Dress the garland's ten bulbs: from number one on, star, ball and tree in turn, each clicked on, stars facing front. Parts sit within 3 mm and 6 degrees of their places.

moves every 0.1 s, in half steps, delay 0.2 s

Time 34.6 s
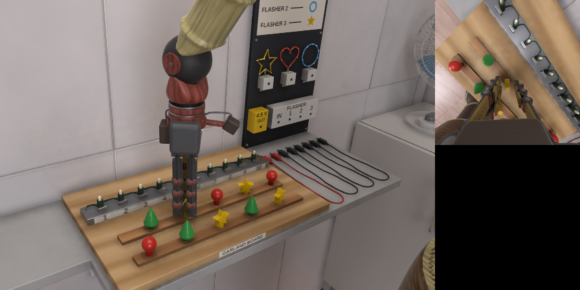C527 R492614418500600500502500600030e547463379

R504496499501500501470
hold
R503496500500500500500
hold
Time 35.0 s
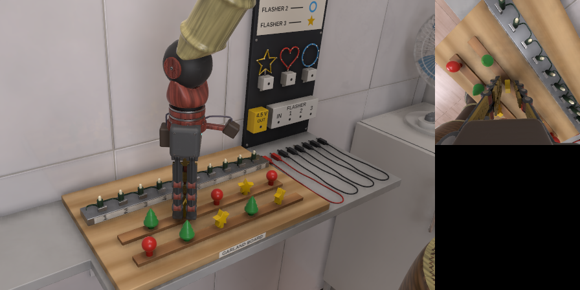C527 R492615417499600500502500600030e546464379

hold
hold
R503496497
hold
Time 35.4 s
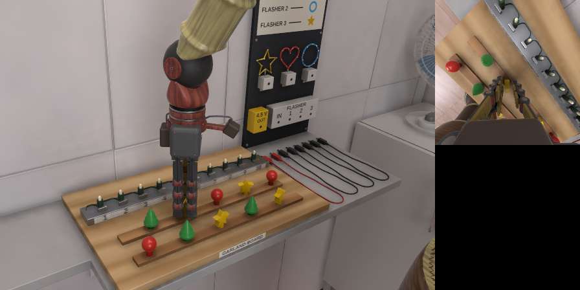C527 R492615418499600500502500600017e546464379

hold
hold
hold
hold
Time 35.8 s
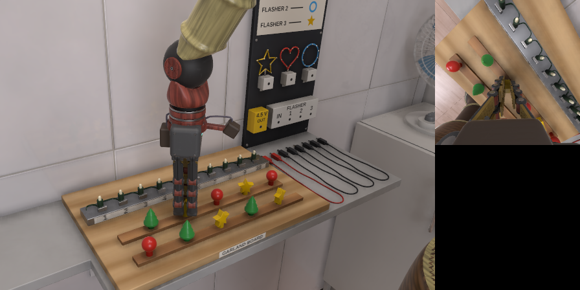C527 R492615417499600500502500600011e546464379

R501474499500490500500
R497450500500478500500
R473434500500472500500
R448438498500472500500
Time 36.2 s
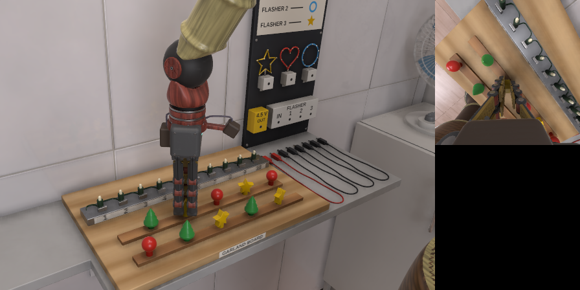C527 R492614417500600500500500600011e547463379

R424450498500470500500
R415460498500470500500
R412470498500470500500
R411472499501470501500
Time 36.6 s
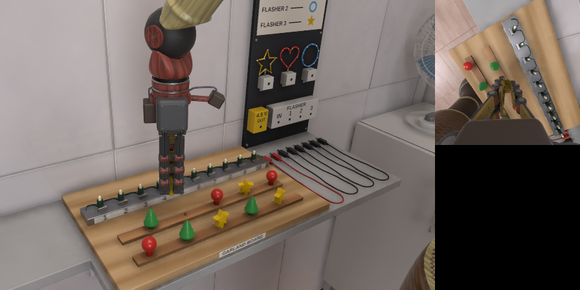C527 R483602418499600500479500598012e547460376

R411478496500470503500
R414482496500470503500
R422488497500470503500
R438496499501472501500
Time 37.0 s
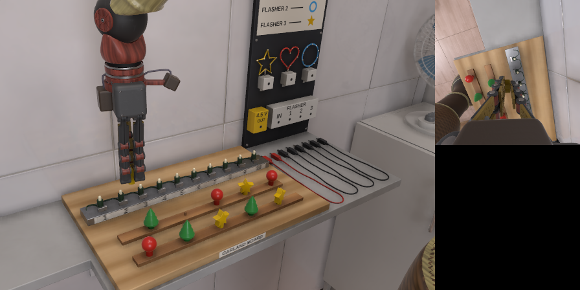C527 R464597417500600500459500591011e538466375

R465504499501482501500
R489510499
hold
hold
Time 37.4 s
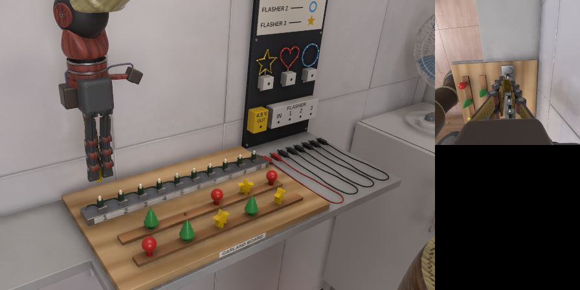C527 R451597417500600500443500582011e531473375

R504496499
hold
R501502499
R501518499
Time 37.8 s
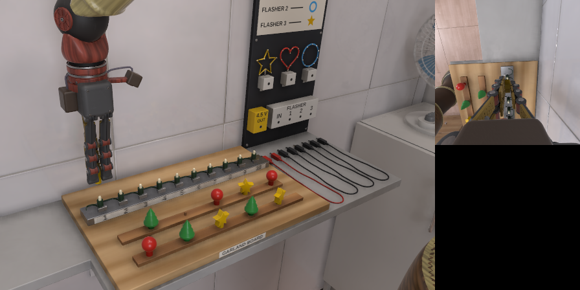C527 R451598417500600501443499582011e531473375

R504536499499500501500
R504538499
R503524500
R501512499
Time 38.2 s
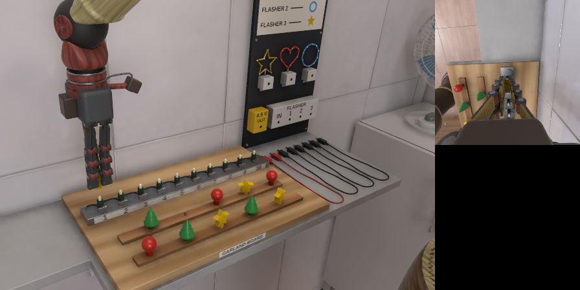C527 R451602417500600500443500582011e530476376

R503508497
R503504497
hold
hold
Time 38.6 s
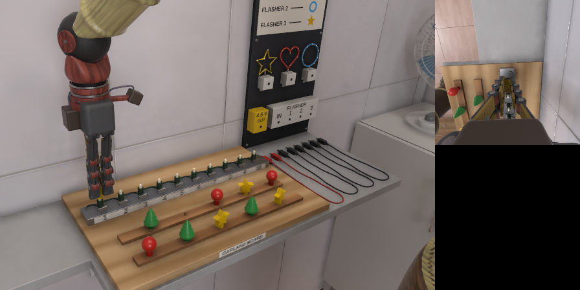C527 R451607417499600500443500582011e528478377

hold
R503514497
R503528497
R503528497
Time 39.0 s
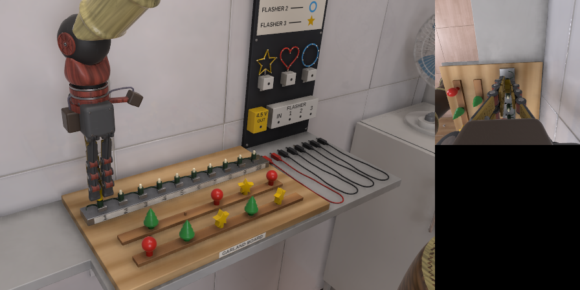C527 R451607417499600500443500582011e528478377

R501526499
R501510499
R501496499
R503492497
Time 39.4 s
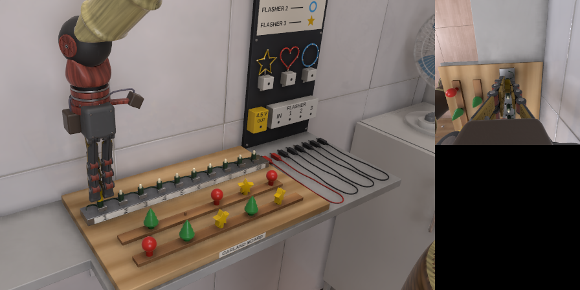C527 R451608417499600501443499582011e527480377

hold
hold
R501492499500500500519
hold
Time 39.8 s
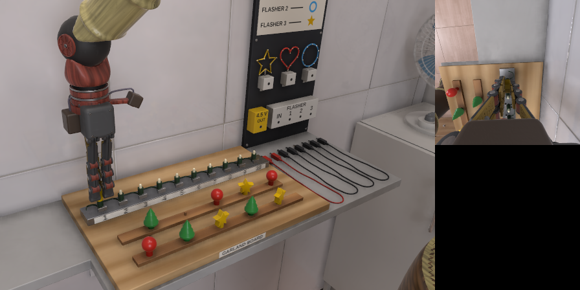C527 R451608417499600500443500582011e528478377

hold
hold
hold
R504496499
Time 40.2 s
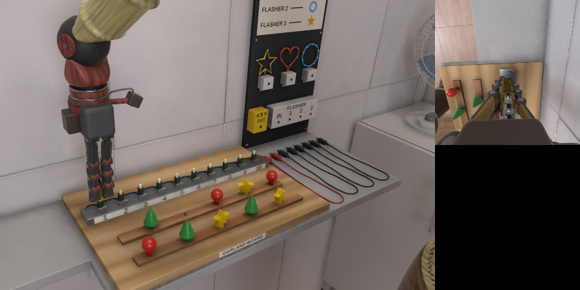C527 R450608417500600500443500582013e528478377

hold
hold
hold
hold
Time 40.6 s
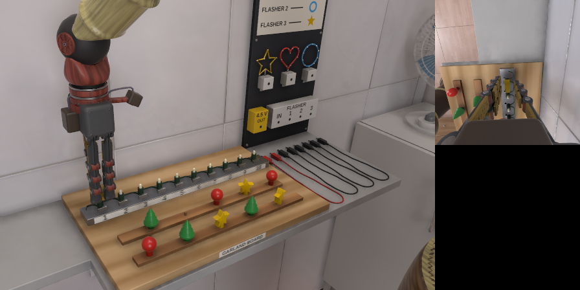C527 R450607417500600500443500582030e528478377

R501458499500500500510
R507426493
R532426469
R563462439
R578490422
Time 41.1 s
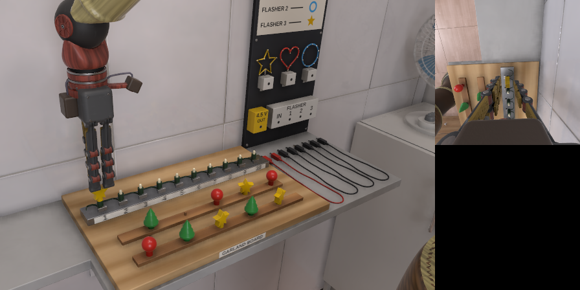C527 R451598417499600500443500582030e530474375

R578500420
R580510421
R578514425
R569514433
